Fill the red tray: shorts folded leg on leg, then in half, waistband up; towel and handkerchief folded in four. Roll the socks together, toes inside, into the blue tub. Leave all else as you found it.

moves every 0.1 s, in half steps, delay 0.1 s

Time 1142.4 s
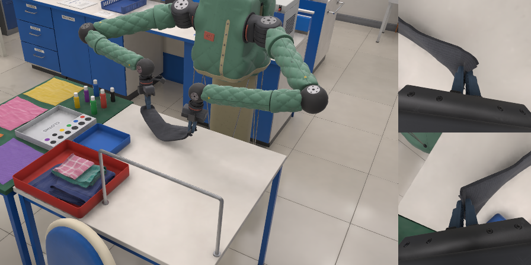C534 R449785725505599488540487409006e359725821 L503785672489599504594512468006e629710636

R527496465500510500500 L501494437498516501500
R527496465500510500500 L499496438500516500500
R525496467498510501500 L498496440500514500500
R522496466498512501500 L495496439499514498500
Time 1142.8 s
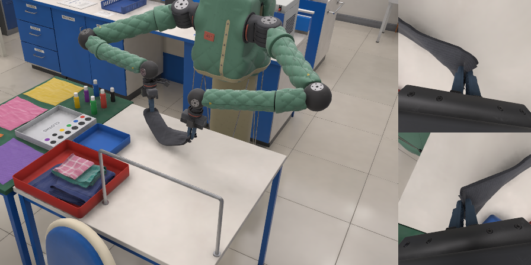C534 R454784717504599488533487406006e361729810 L503785658489599506590512457006e632708636

R522496466500512500500 L494496442497516500500
R521496465500512500500e512510446 L490496443498516501500
R520496463500512500500 L487498442500516500500
R517496460500510500500 L484498438500516500500e474494492
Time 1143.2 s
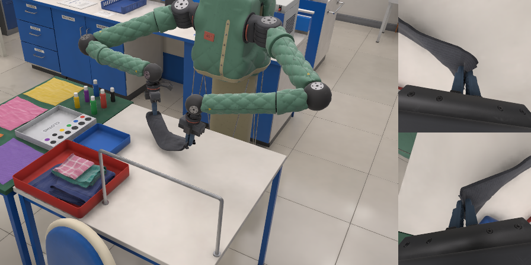C534 R458784708503599488523488404006e363732799 L500785644490599507583512446006e630707636

R513498458500510500500 L481498437500514500500
R512500456498512501500 L477498432498514501500
R514500455498512501500 L476500431498516501500
R513500453500512500500 L474500427498516501500
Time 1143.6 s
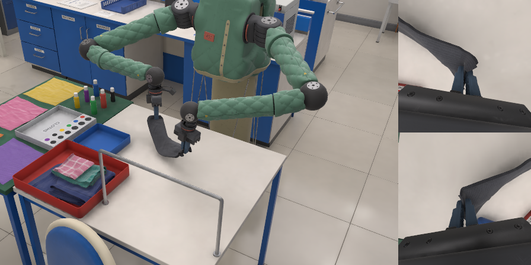C534 R461785699502599488516487402006e366735790 L495785631490599508577512438006e625706634

R511500452500512500500 L473500430500516500500e450500490
R511500454500512500500 L476500433499516498500
R511502454498512501500 L476500433497516500500
R513502458498512501500 L479500438498516501500
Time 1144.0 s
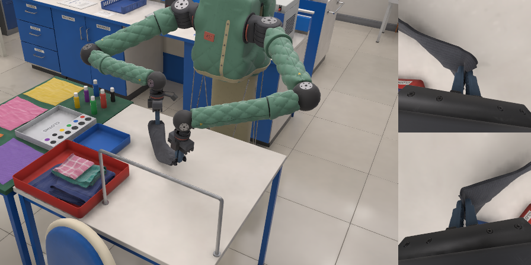C534 R463785688501599488508488401006e370737780 L490786615492599509569512429006e617706633

R516502461500510500500e519508459 L482502446500516500500
R517502462499510498500e520506460 L487502452500514500500
R516504468500512500500 L489504458498514501500
R520506473500512500500 L496504468497516500500
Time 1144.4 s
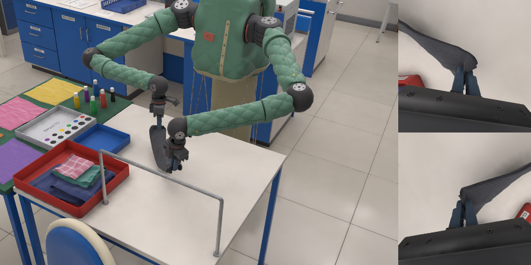C534 R467787679500599488498488401006e374739772 L486787603493599510560513421006e611707632

R522506479498512501500 L503506478497516500500
R528512487498508501500 L512512489498512501500
R533522498500506500500 L519520498500508500500
R538536507 L525534504500508500500e500518503
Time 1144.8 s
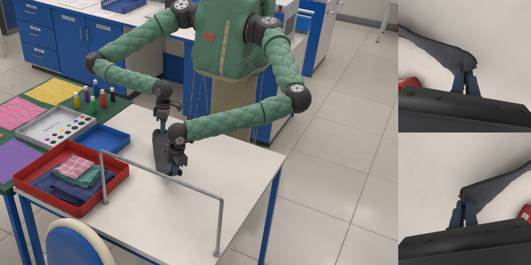C534 R472790676499599488493488401006e379743767 L488791601493599510553512416006e611709632

R538544511 L529544509500506500500
R538546511 L530548510500504500500
R537548513500502500500e522530489 L530546510500504500500
R530540510 L527540510
